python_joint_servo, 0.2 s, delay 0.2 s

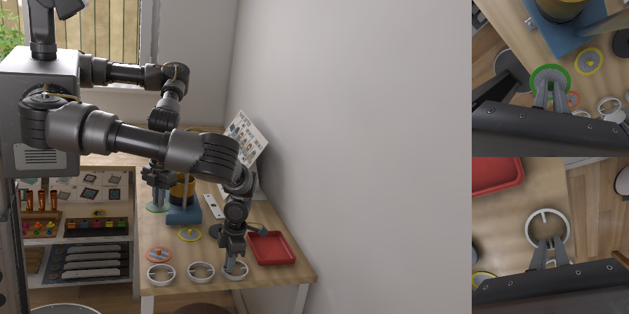R joints 88 27 -126 83 -54 3 -28, 550 -273 785, -1 0 -100, -8 -100 0, 16. L joints 92 -6 -110 109 -70 -6 65, 372 -17 871, 1 -1 -100, 65 -76 1, 12. Torso joints 753. Base. Camera 162 -1164 1556, 35 85 -39, 94 -32 13
right.servo_j([1.536, 0.470, -2.192, 1.451, -0.938, 0.044, -0.489])
right.gripper.move(0.016)
left.servo_j([1.604, -0.107, -1.929, 1.910, -1.216, -0.099, 1.133])
left.gripper.move(0.012)
torso.move(0.753)
base.move(0.000, 0.000, 0.000)

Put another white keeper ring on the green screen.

right.servo_j([1.511, 0.465, -2.196, 1.430, -0.914, 0.033, -0.500])
right.gripper.move(0.000)
left.servo_j([1.781, 0.113, -1.893, 2.058, -1.210, 0.045, 1.058])
left.gripper.move(0.000)
torso.move(0.754)
